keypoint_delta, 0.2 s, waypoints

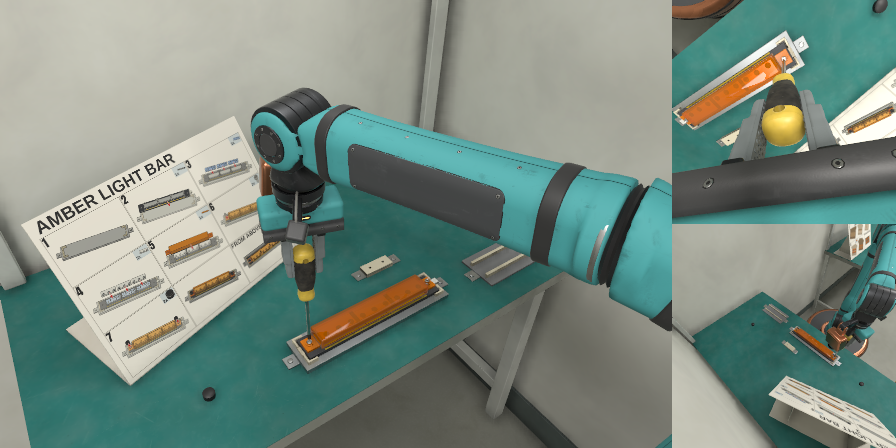R -51 528 560, 0 100 0, -97 0 -25, 31. Camera 732, 0 63 78, 100 1 0

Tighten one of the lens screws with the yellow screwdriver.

R500500499477500519521500483
